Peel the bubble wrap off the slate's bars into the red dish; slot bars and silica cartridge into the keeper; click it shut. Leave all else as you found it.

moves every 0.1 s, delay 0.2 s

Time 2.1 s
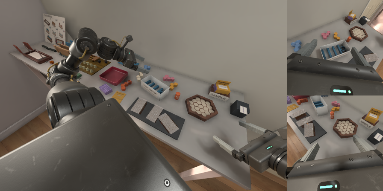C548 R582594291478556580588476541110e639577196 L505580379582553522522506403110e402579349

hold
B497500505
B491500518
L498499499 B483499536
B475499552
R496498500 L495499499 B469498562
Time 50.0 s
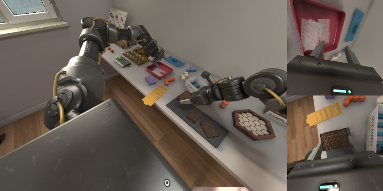C548 R559600342456574550576500565080e614560252 L537604428554576537562435544066e446538376

R494463503510498509500 L504485456504516491500
R496476502506499506500 L504485455504517491500
R498489501 L504485455504517491500
R500497500501500501500 L504485455504517491500
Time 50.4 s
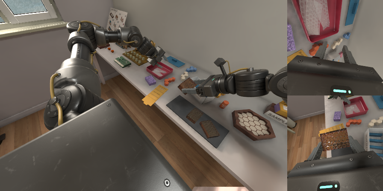C548 R556584343446560559574501567080e617560249 L539597410569567527562425525042e433541372

L504485454504517491500
L504485453504517491500
L504485453504517491500
L503485455503517491500
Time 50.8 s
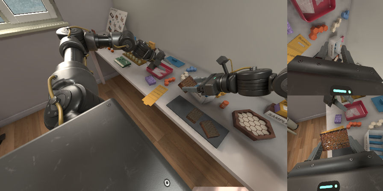C548 R556583343445559559574501567080e617560248 L541592393581557515556418508042e425544369

L502485454503517491500
L502484454504516491500
R500499500 L503484454504516491500
L502485454503517491500
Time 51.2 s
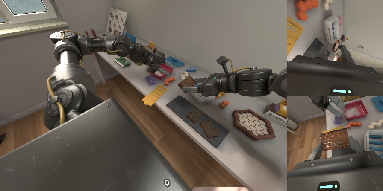C548 R556583343445559559574501567080e617560248 L542584371589544495544411489042e418548366

L501486457503516492500
L501488463503514492500
L501491472502510494500
L501495483501506497500
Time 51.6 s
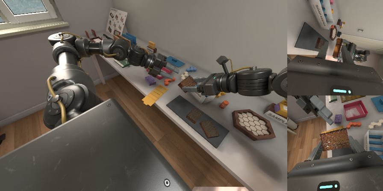C548 R556583343445559559574501567080e617560248 L543579354591534476528407476042e417549365

L500497492501503499500
hold
L500500500
hold
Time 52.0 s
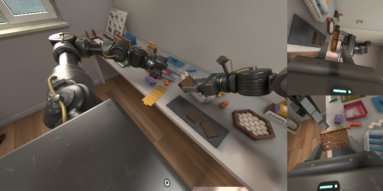C548 R556583343445559559574501567080e617560248 L543577349590532472524407473042e417549365

L502501499e501496500
Re499504501 L508503497e509494506
L515505495499500500500
L519508494
L520508495
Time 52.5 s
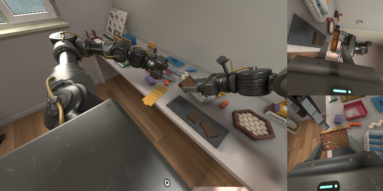C548 R556583343446559559574501567080e617561249 L545578349590532472524407473042e419548366

L515505495
L509503496
L504501498
hold
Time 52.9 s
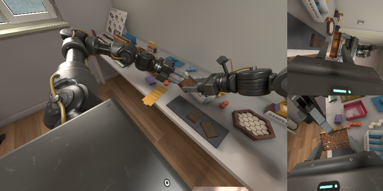C548 R556583343445559559574501567080e617561249 L552581346590532471525407474042e428546371

hold
L500500499500500499477
hold
hold
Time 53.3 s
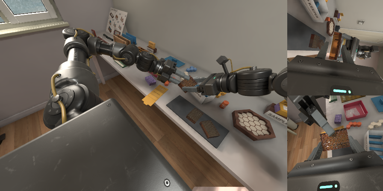C548 R556583343445559559574501567080e617561249 L553581346590532471524407474042e429546371

L500499500
hold
hold
R500500499500500500521 L500499500500500500495
hold
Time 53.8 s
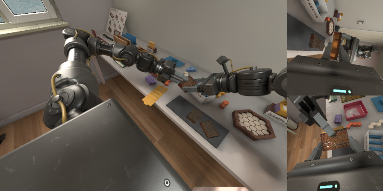C548 R556583343445559559574501567080e617561249 L553581346591531471524406474023e429546371

hold
hold
R500500500
hold
R500499499
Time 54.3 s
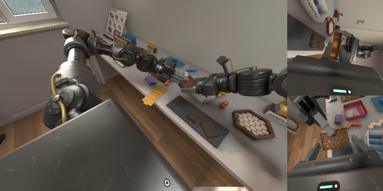C548 R556583343445559559574501567101e617561249 L553581346591531471524406474023e429546371

R504495495
R509491490
R516490483499500499500 L503500502502500502500
R520493477497500497500 L506501505505501503500
R522511475494501494500 L512502510509503506500
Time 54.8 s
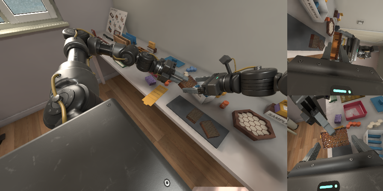C548 R558581341446559559574501567101e619560247 L553581346591531471524406474023e429546371

R522532475490501491500 L516503515513504508500
R522546476487501489500e506495492 L520503520515504509500e531476507
R521549477487501488500e505490495 L520505521516504510500
R519546478487501489500e503489496 L520507521517504510500
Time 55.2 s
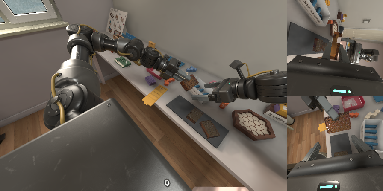C548 R567586331452568554575500566101e624558241 L558582351587542473530413462023e435542373

R518541479488501490500e501489499 L519508520517504510500
R513530484491501492500e500493500 L520508521517505510500e538479501
R508519490495501495500 L520509522517505511500
R504510495 L519510521516504511500
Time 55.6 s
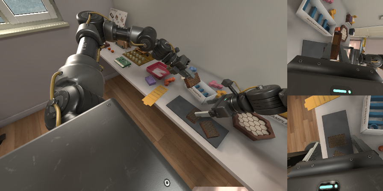C548 R575606322464584541576500565101e625555239 L566586359577560480539430440023e450532375

R502501499499500499500 L520507522516504510500
L519509521516504510500
L519509522517504510500
R499500500 L519510522517505510500
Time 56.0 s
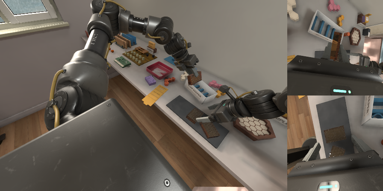C548 R577611319469587537577500564101e625554239 L574589369565575490543453423023e467523374

L519511522517505510500
L519512521516504510500
L517511519515504508500e537499488
L512509515511503506500e527503492
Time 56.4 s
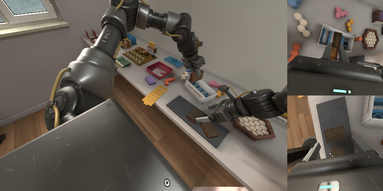C548 R577611319469588537576500564101e625554239 L584594380551585508542483411023e490517368

L507506510507501504500
L503502504
L500501500501500501500
hold
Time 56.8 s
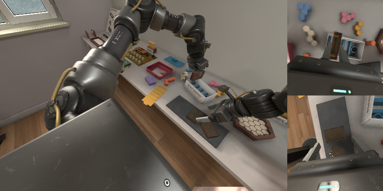C548 R577611319469588537576500564101e625554239 L588598385545588518539499408023e498518366

L500499500
hold
L500503500
L500508500
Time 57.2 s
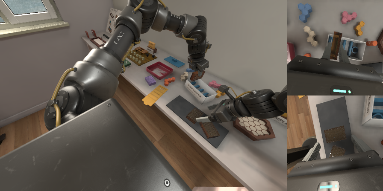C548 R577611319469588537576500564101e625554239 L589598385544588519539500408023e499518366

L500515500
R500501500 L500521500
R498507502 L500524500
R496514504 L500524501
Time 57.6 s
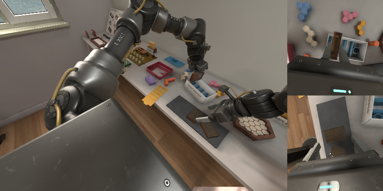C548 R577611319469588537576500564101e625554239 L589603386544588519539500408023e500522367

R494520506 L500521500e499521506
R494523507 L500517500
R494520508 L499514500
R494515506 L500511500
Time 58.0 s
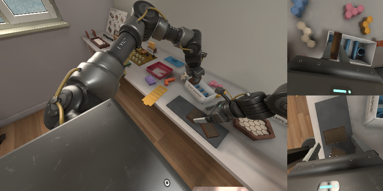C548 R576616321469588537576500565101e624557241 L589611386544588519539500408023e501527368

R496509504 L500508499
R497506502 L500504499
R499503501 L500501499
L500500500
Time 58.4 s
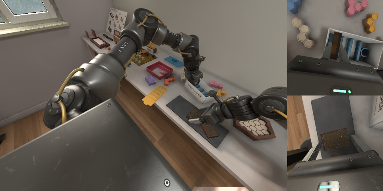C548 R574623324469588537576500564101e621562243 L589617386544588519539500408023e501532369

hold
R500500499500500500475 L500499500500501500510
L500499499500501500508
hold
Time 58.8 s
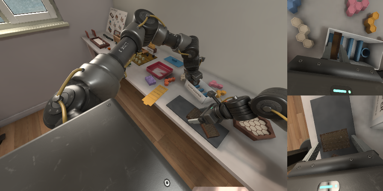C548 R573624324469588537576500564101e621562244 L589617386544588519539500408023e501532369

hold
hold
hold
R500499500 L500499500
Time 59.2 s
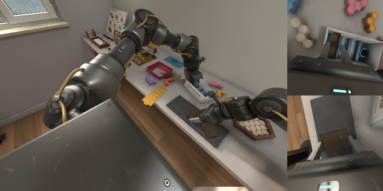C548 R573624324469588537576500564080e621562243 L589617386544588518539500408033e501532369

R500494500 L500495500
R500486501501500501500 L500489500
R501477502502500502500 L500480499
R504471505504501503500 L499473497499499499500
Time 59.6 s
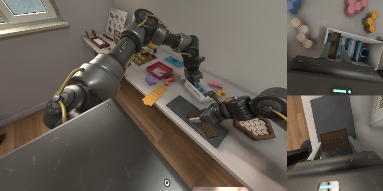C548 R573622324469588537576500564080e621560243 L589616386544588518539500408031e501530369

R510469511508503505500 L499469492496499497500
R514470517512504507500 L498469486492499494500
R517471520515505509500 L498468481489498492500
R518472521516505510500 L497469477487498490511
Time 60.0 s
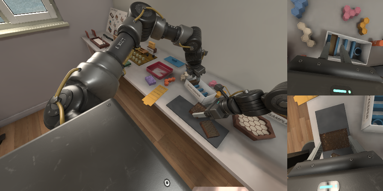C548 R576610328465582545578499562080e625558239 L589604384547587515540495408031e496525370

R518471521516505510500 L498468475486497489500e471496507
R518471521515505509500 L497468474485497489500e473497506
R518470521515505509500 L497468474485498489500
R518471521515505510500 L497468475485498489500
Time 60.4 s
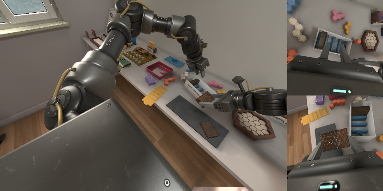C548 R584598336458564564583497556080e629563233 L588591374559581502541472413040e484523372

R518471520516505510500 L497469476485498490500
R518471520516505510500 L498468476486498489500
R517473518514505509500 L498471477487498490500
R515477515512504507500 L497474480489498492500
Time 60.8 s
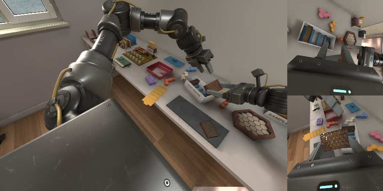C548 R591586345456542579587498550080e629569229 L586577363571569488537448423042e473525374

R511482511509503505500 L498481486492499494500
R507489507506502503500 L499489492495499496500
R503495503503501502500 L500495496497500498500
hold
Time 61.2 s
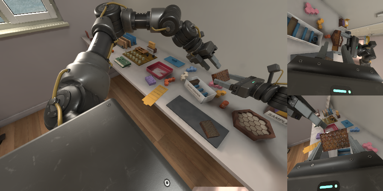C548 R597578351457526586589499545080e629572230 L586568356578559481533435432042e469527375

hold
hold
L507505498499500499500
L514510496
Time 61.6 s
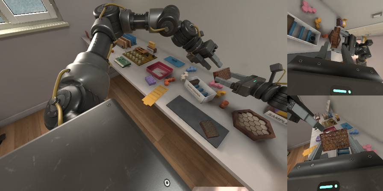C548 R598576352457523587590499544080e628573230 L586567355579557480532432434042e468527375

L518513495499500499500
L518512495
R500499500 L513509495e513501499
L508505497
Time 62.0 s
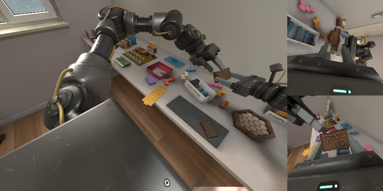C548 R598577352457523587590499544080e628573229 L590570354580556479531431435042e472530376

hold
hold
L500500500
L500500500500500500477
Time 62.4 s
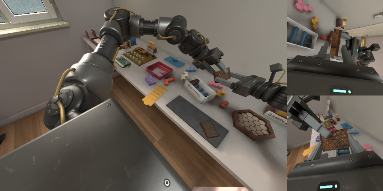C548 R598577352457523587590499544080e628573230 L595573353580556479531431435042e476530375

hold
hold
hold
hold
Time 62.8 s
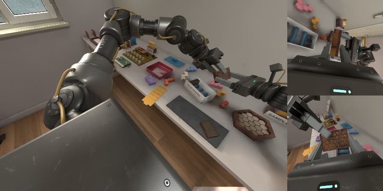C548 R598577352457524587590499544080e628573230 L595573353580556479531431435024e476530375

hold
R500500500500500500521 L500499499499500500494
hold
hold
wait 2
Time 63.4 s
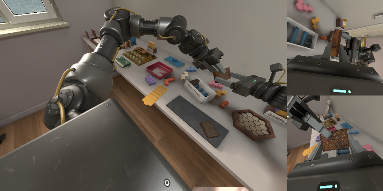C548 R598576352457524587590499544086e628573230 L595573353580556479531431435024e476530375

hold
R501499496 L499501501502500500500
R503497491 L499504503504500501500
R507496482 L498508507507501503500
R511496472499500500500 L498514512511501505500
